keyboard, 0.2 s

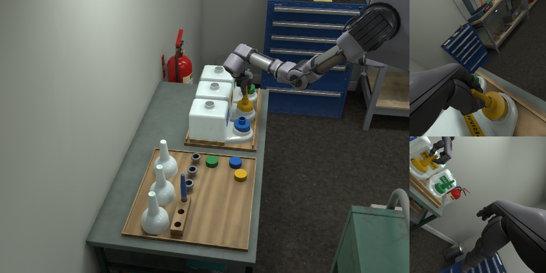R 619 999 1751, -23 77 60, -81 -49 33, 96, tips 15 -12 123, 26 105 124, 5 106 125, -16 106 122, -40 102 103. L 177 1069 1634, 1 100 2, -49 3 -87, 11, tips 15 -34 124, 22 -61 126, 5 -59 125, -12 -42 56, -28 -40 51. Base. Camera 1234, -1 63 77, 100 1 0

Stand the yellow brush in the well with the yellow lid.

L> x11 thumb 0 8 2 index 0 -4 1 middle 0 -3 1 ring 0 -1 0
